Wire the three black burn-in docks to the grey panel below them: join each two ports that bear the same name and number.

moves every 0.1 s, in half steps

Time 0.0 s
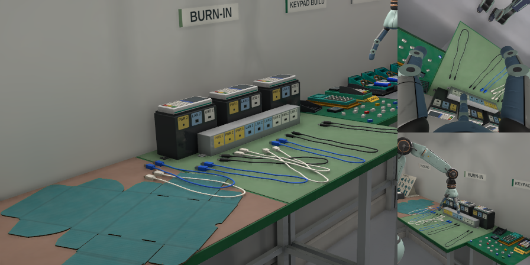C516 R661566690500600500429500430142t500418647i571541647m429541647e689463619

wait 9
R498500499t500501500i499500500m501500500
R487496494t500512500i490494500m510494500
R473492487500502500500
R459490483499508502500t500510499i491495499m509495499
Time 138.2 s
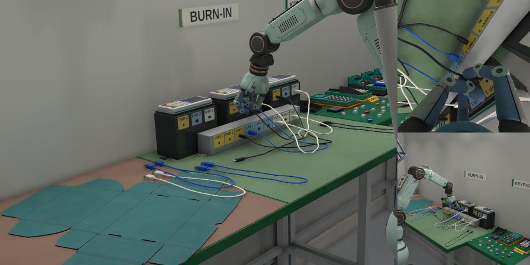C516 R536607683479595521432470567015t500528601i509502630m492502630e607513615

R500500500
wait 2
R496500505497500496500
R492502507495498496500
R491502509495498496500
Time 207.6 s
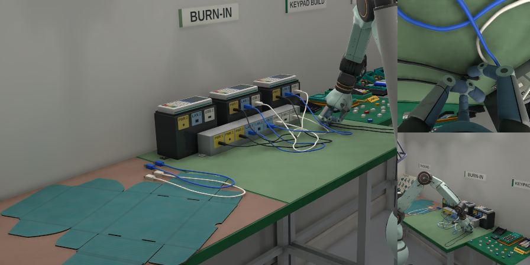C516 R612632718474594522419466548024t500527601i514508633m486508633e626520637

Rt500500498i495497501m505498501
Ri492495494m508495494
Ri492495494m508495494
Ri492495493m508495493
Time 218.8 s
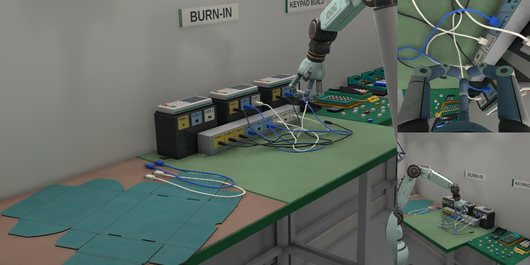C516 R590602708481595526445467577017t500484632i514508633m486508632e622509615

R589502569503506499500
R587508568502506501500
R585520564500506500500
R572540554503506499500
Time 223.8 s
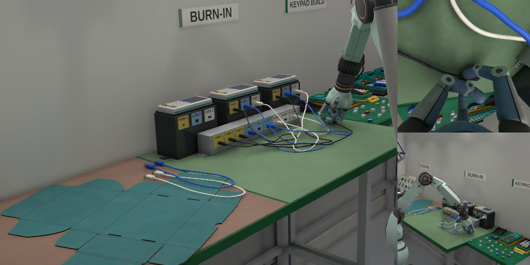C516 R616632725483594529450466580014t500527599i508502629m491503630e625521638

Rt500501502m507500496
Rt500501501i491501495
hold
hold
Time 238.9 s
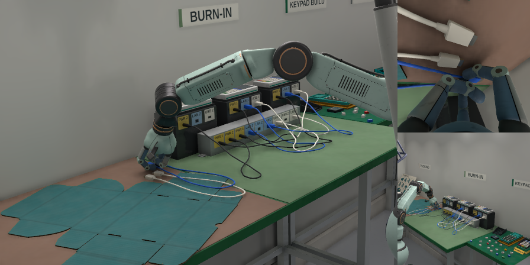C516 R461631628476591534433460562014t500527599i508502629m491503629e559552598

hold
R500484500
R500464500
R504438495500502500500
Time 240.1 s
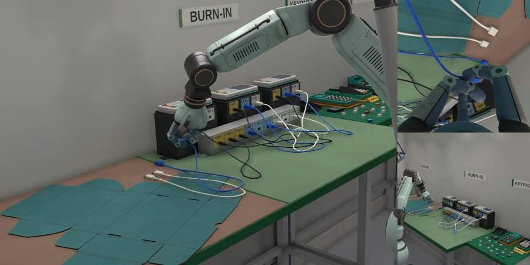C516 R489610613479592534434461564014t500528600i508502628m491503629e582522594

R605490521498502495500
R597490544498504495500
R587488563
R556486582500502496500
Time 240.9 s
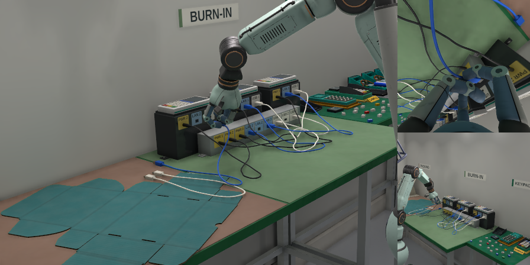C516 R511605641484593533434465567014t500528600i508502628m491503629e598513603

R468506562
R475510539
R483508523
R490504511
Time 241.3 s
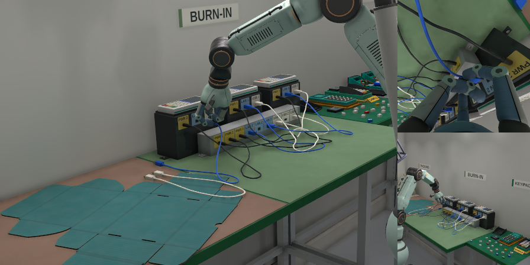C516 R506607651485593533434466568014t500528600i508502628m491503629e592518607

R496502503
hold
hold
hold
hold
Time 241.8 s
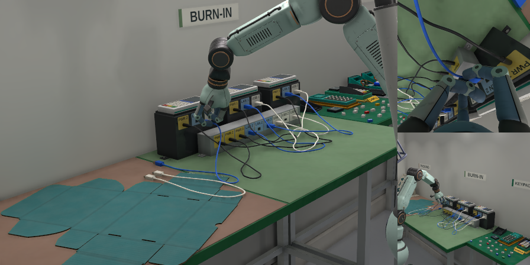C516 R505607652485593533434466567014t500528600i508502628m491503629e591519607

hold
R491502509
R483504516498498499500
R483502516
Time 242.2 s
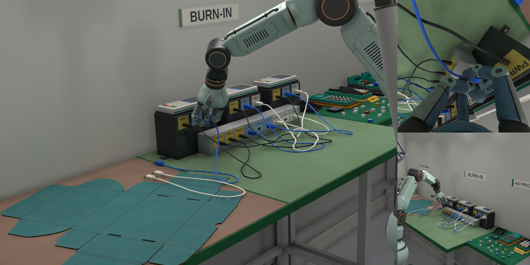C516 R503607654485594532434467567014t500528600i508502628m491503629e590520608

R489500515
R490500511499500502500
R491500509
R493500506
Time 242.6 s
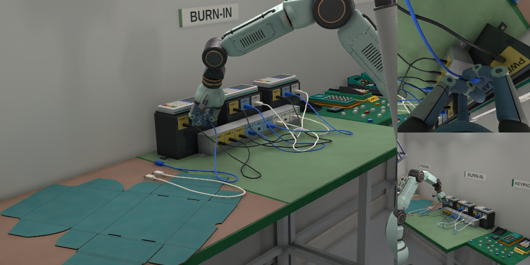C516 R501607656485594531434467567014t500528600i508502628m491502629e588522609

R496500503
hold
hold
hold
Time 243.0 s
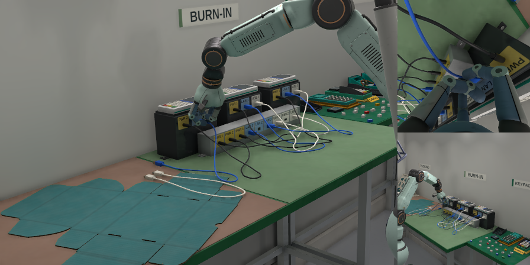C516 R501607656485594532434466567014t500528600i508501628m491502628e587522609

R495500506
R490502511
R490502513496498503500
R489500515496498505500
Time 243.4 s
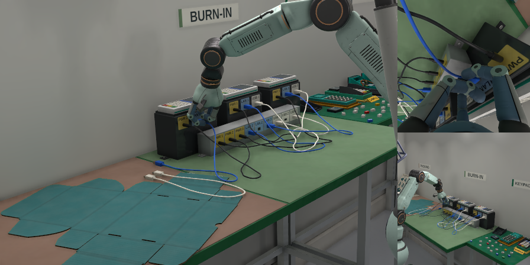C516 R499607657483594530434467567014t500528600i507499627m491500627e587523610

R486500516495496506500
R485502517494496508500
R482500518492496507500
R483500516493498506500
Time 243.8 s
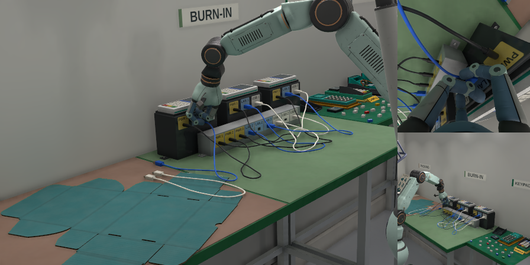C516 R497607659478594525434467567015t500528600i507495625m491496625e587524612

R487500514496498505500t500500501i494504498m506503498
Rm506505499
Rt500499498
Rt500499498
Rt500499498i493507499
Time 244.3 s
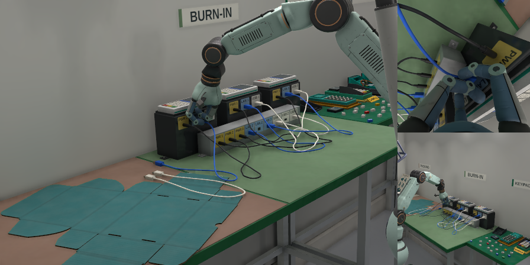C516 R497607660477594524434466567016t500527599i507494624m490494624e587524612

R496500505
R500500500
R504500497
R505498494
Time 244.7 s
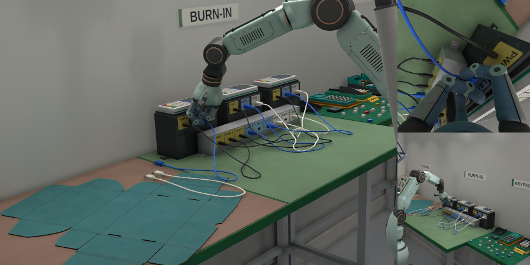C516 R498607659476594524434466567014t500527598i507497626m490498626e588523612

R508498493
R508500493
R507500494t500501502
Rt500500499i493499495m506499496
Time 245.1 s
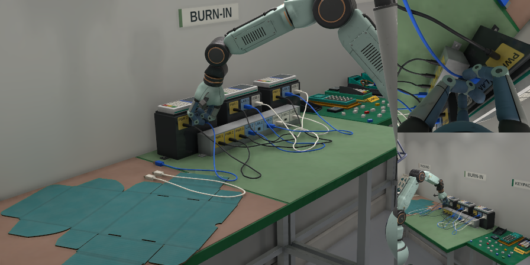C516 R499607658477594524434466567014t500527599i507502628m491502628e589522611

hold
hold
R504486495t500478524i507507505m495507505
R504472491t500461533i509508506m494508506
R488458479i509509506m494508506
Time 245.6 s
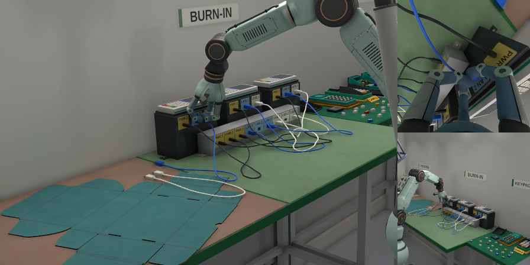C516 R499603656477594524434466567005t500500625i513508633m486508633e590521610

R467456467503500499500t500476513i504503502m498503502
R440474458504500497500i500499499m500499499
R421490452504500495500i498498498m501498498
R413508450504500495500
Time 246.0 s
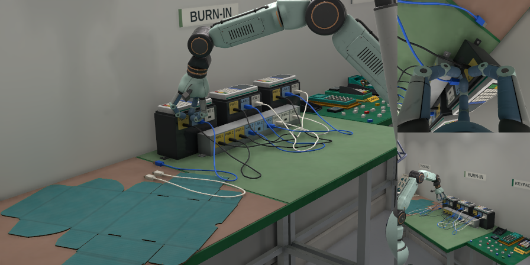C516 R485598647479594526433467566017t500484632i515509633m485509633e583525607

R412516452506500496500
R417528456505498498500
R420542458505498498500
R434566466504498497500m502503501
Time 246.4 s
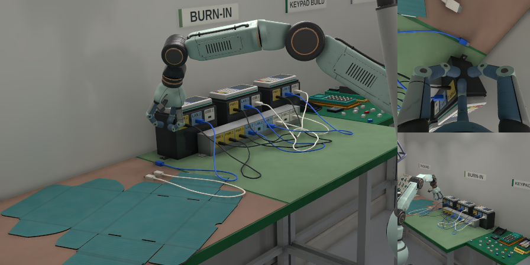C516 R469604637482593530432466564017t500484632i514508632m484507632e567541603

R448588480502498496500m504503501
R476566491m501501500
R494552495502498501500
R499536497
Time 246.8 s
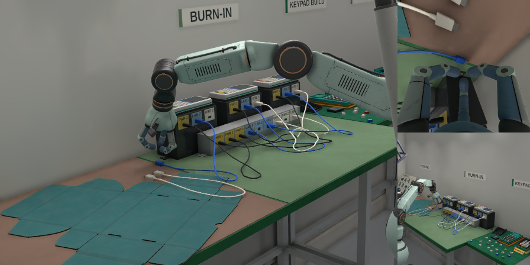C516 R464618635483593532431466563016t500484632i514508632m486508632e559552601

R498526499500500500500
R500512500
hold
hold
hold
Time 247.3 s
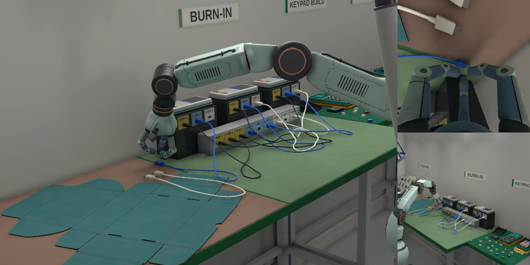C516 R463621635483593532431466563016t500484632i514508632m486508632e559553601

Rt500506503
Rt500505504
Rt500512496
Rt500514492
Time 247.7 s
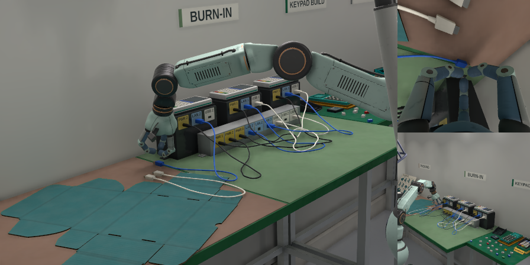C516 R463621635483593531431466563010t500494632i514508632m486508632e559553601

Rt500513492
Rt500513491
Rt500512490
Rt500511490
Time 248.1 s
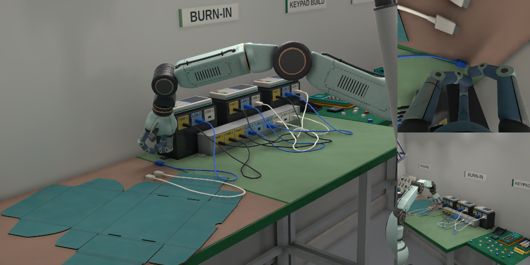C516 R463621635483593531431466563013t500511620i514508632m486508632e559553601

Rt500511489
Rt500510488
Rt500509488
Rt500508488
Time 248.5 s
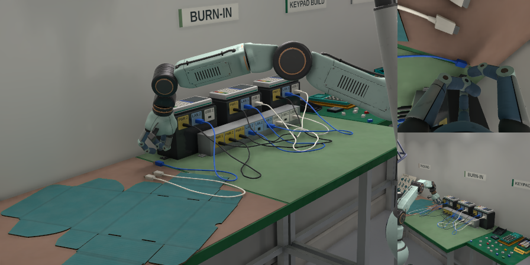C516 R463621635483593531431466563021t500523606i514508632m486508632e559553601

R502502501t500506492
R505508498498498499500
R511516496497496496500
R513522495495494496500
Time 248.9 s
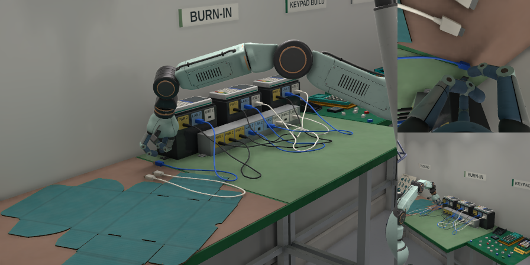C516 R465623635484594530429468562024t500528600i514508632m486508632e560552602

R514524493494492495500t500500501
R513522495495494496500
R510522498495494496500
R507520499t500500497
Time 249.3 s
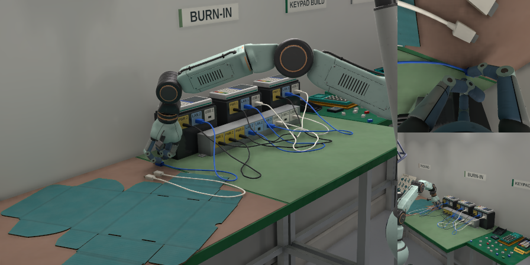C516 R468628634485596526425472560024t500528601i514508632m486508632e560551603

R502518501t500500497
R501514503
R501512503
R499508502
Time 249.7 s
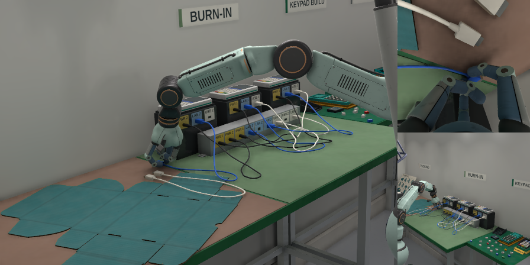C516 R468631634485596525425472560024t500528598i514508632m486508632e560552603

R497504501t500500501
R499502502t500500502
Rt500500502
Rt500500502
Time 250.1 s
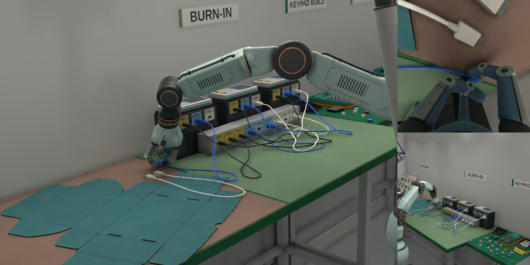C516 R468631635485596525425472560024t500528600i514508632m486508632e560553603

hold
Rt500500498i495497501m505497501
Ri495497500m506497499
Ri492495494m508495494
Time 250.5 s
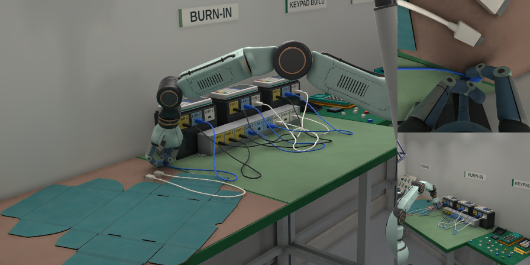C516 R468631634485596525425472560018t500528599i510506633m490506632e560553603

Ri492495493m508495493
Ri492495493m508495493
Rt500500501i491497493m509497493
Rm509499493
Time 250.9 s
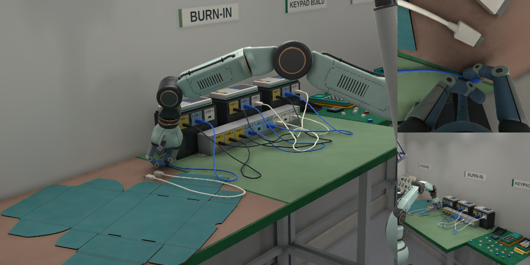C516 R468631634485596525425472560014t500528599i508502629m492502629e560553603

Rt500500502i491500494
Rt500500502m509500494
Rt500500501m508500495
hold
hold
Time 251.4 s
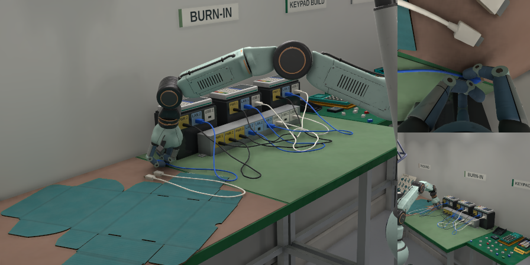C516 R468631634485596525425472560014t500528601i508502629m492502629e560553603

R500484500
R500462500
R510436502
R523418507501500498500
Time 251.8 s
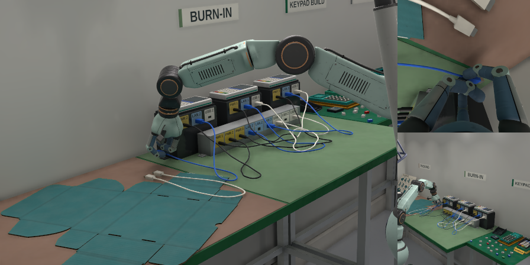C516 R469622635485596526425472560014t500528601i508502629m492502629e561549603

R553424514501502498500
R580440522501504498500
R601464530t500500501
R605486530500502496500m507500496
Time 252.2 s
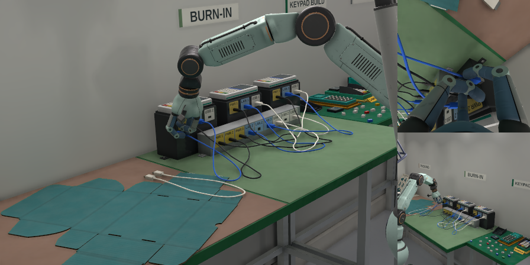C516 R487611639486595527426472561014t500528601i509503629m493502628e575532605

R608496529500504496500t500500498
R613502533i489498494
R613500533501504498500m505498495
R610500530i492499495m506498495
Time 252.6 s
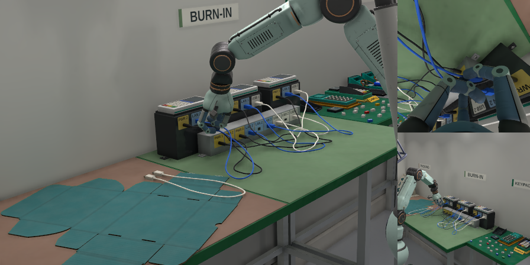C516 R510611646488595528426473562014t500528599i508502629m492503629e592518606

R608500529500504496500
R610498530
R608498529501504498500
R608500529501504498500
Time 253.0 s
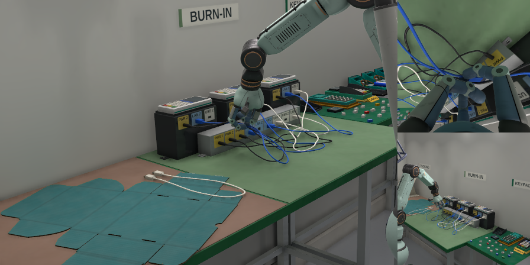C516 R534611652490595529428473564014t500528599i509502629m492503629e607510604

R609502532502504496500
R606504537502504496500
R598510551
R582520565501504498500
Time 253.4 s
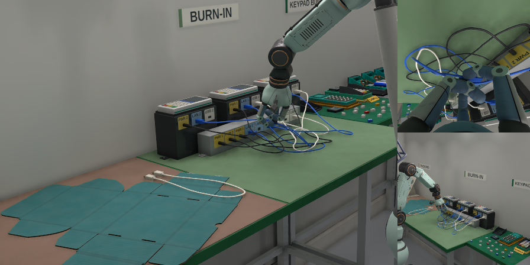C516 R556613661491595530429473565014t500528599i508502629m492503629e619505601

R554532578502504496500
R525542587502504496500
R502544576
R489540557501502498500
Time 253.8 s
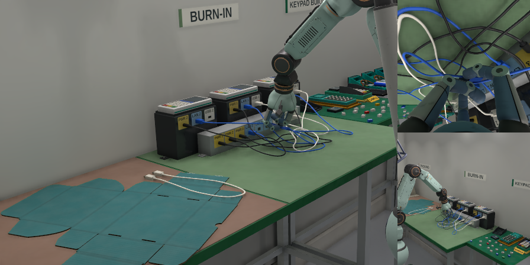C516 R560621678494595530429475566014t500528599i509502628m492503629e614509609

R486530535
R486522520
R489510508
hold
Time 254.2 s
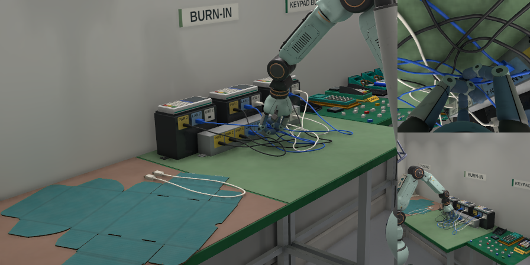C516 R558625682494595530430475566014t500528599i509502628m492503629e609512614

hold
R500500500
hold
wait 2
R496500505499510502500
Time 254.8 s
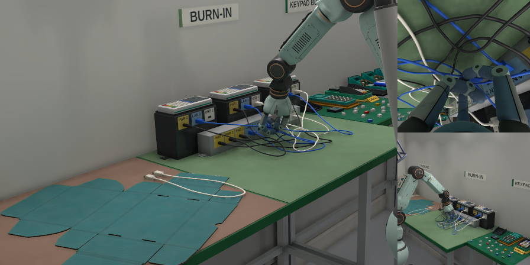C516 R558625682494595530430475566014t500528599i509502628m492503629e609512614

R491502509497520501500
R489504510496524500500
R489504510497522501500
R490500511500514500500
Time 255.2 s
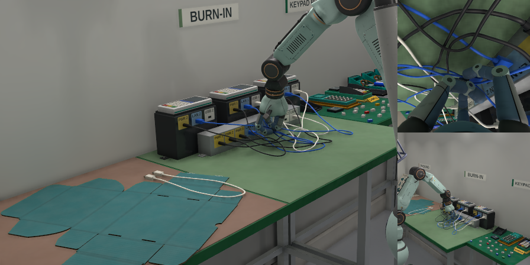C516 R556625684498596529441476577014t500528599i509501628m492503629e606514617

R490500511
R490500511
R491500509
R495500506
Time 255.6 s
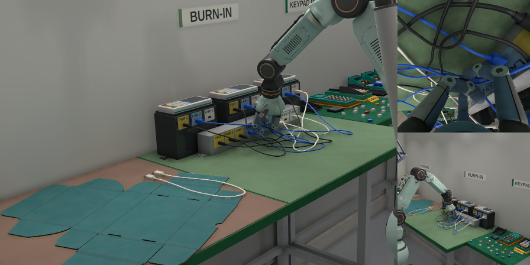C516 R554625686499596529443476578014t500528599i509501628m492503629e604516618

hold
hold
R499500502
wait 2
R495502506
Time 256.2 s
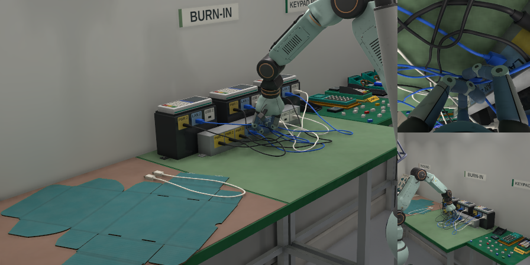C516 R554625686499596529443476578014t500528599i508501628m491502628e604516618

R490502511497500501500
R488502512496494505500
R488502512495486511500
R487500514494482513500
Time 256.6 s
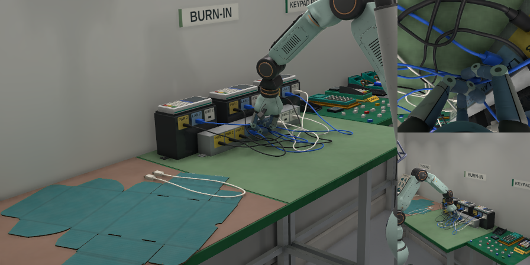C516 R552626688494596526440476576014t500528599i508498627m491499627e604517620

R485500517493482514500
R484500519493484514500
R484500519496484514500
R487500514498490510500
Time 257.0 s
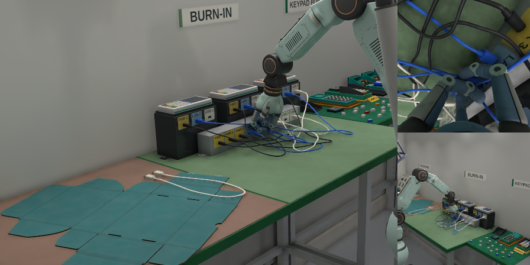C516 R550626690482596521433473569015t500527599i508495625m491496625e606517622

R488500512498496504500
hold
hold
R495500506
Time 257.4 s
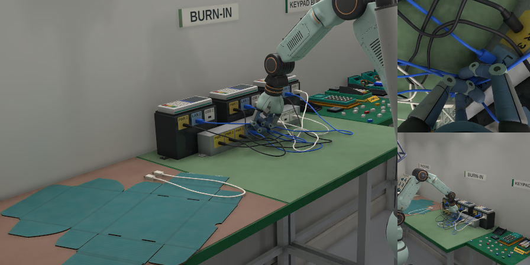C516 R550626690480596520433472568016t500527599i508495625m491495625e606517622

R496500503
R500500500
R504500497
R504500495
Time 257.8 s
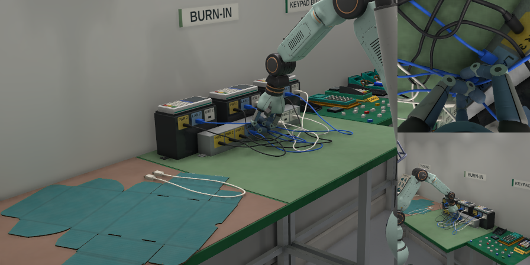C516 R550626689480596520433472568014t500528599i508498627m492498626e607516621

R505500494
R508500493
R508500493
R505500494
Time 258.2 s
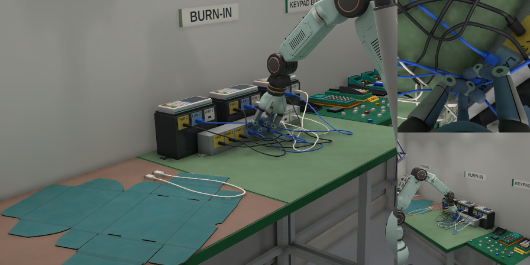C516 R552625688480596520432472568014t500528599i508503629m492503628e607515620

R504500495
hold
hold
R504484495t500490513i503503504m497503504
R505464494t500463531i507505505m493505505
